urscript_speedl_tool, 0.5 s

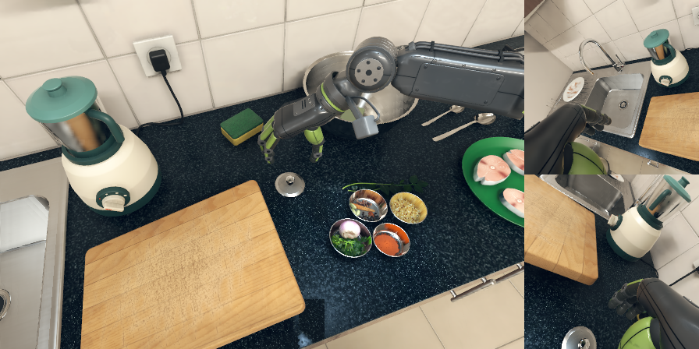R 47 461 369, 0 100 -1, -100 0 4, 69, tips 15 5 125, 21 88 125, 4 89 125, -13 89 121, -28 91 109. L -93 145 -34, 0 100 0, 89 0 -45, 96, tips 15 12 123, 21 -106 124, 4 -106 125, -13 -107 122, -28 -104 102. Camera 573, -2 82 58, 100 3 0

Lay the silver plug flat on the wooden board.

speedl(in_tool([0.001, 0.000, 0.013, 0.00, 0.00, 0.00]), a=5) # right
rq_move(73) # right
set_thumb([0.000, 0.000, 0.000]) # right
set_index([0.000, 0.000, 0.000]) # right
set_middle([0.000, 0.000, 0.000]) # right
set_ring([0.000, 0.000, 0.000]) # right
set_little([0.000, 0.000, 0.000]) # right
speedl(in_tool([0.000, 0.000, 0.000, 0.00, 0.00, 0.00]), a=5) # left
rq_move(0) # left
set_thumb([0.000, 0.000, 0.000]) # left
set_index([0.000, 0.000, 0.000]) # left
set_middle([0.000, 0.000, 0.000]) # left
set_ring([0.000, 0.000, 0.000]) # left
set_little([0.000, 0.000, 0.000]) # left
